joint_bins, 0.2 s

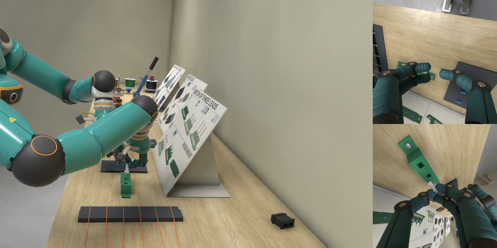R joints 63 36 -39 92 83 -78 -101, 481 -2 77, -8 60 -79, -88 33 34, 0, tips 0 -7 145, 12 9 146, -12 3 145. L joints 59 45 -42 118 68 -91 -11, 410 76 65, 5 -29 -96, -14 95 -29, 14, tips 0 16 130, 12 -15 131, -12 -15 130. Torso joints 451. Base. Camera 421 -1020 435, 21 95 -22, 98 -19 9

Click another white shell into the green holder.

126 127 127 126 125 129 148 0 128 128 128 128 128 128 128 128 128 135 126 110 129 111 136 84 28 128 128 128 128 128 128 128 128 128 128 128 128 128
